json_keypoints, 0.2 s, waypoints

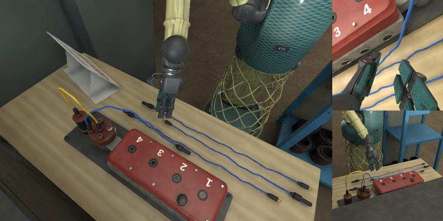R 748 -418 1008, 44 0 -90, -77 -52 -37, 35. Camera 1123 -274 1566, -55 -20 -81, -35 94 1
{"arm": {"points": [695.5, -417.9, 1115.9, 769.6, -403.8, 1018.5, 727.0, -432.6, 997.7]}}

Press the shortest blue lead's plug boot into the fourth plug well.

{"arm": {"points": [711.1, -394.2, 1111.3, 779.1, -384.0, 1009.1, 731.8, -405.8, 990.4]}}
